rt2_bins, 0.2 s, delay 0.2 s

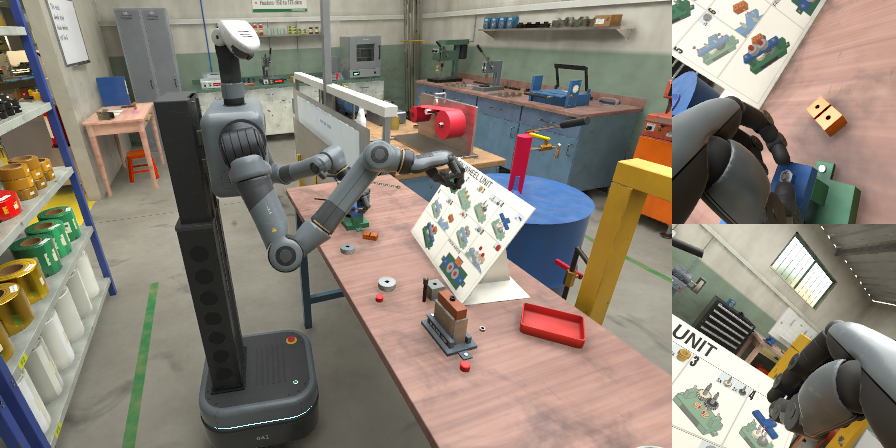R 608 -338 1117, 63 -13 -77, 75 -16 64, 0, tips 16 41 123, 24 52 125, 6 50 124, -13 41 61. L 434 47 883, 1 -1 -100, -81 59 -1, 6, tips 17 -30 108, 25 -62 109, 6 -44 75, -13 -40 67. Base. Camera 147 -1239 1485, 14 89 -44, 98 -17 -3

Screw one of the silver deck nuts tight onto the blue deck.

0 128 128 128 128 128 128 255 128 128 128 128 128 128 128 128 128 128 128 128 128 128 128 128 128 128 249 128 130 128 128 129 128 128 128 128 128 128 128 128 128 128
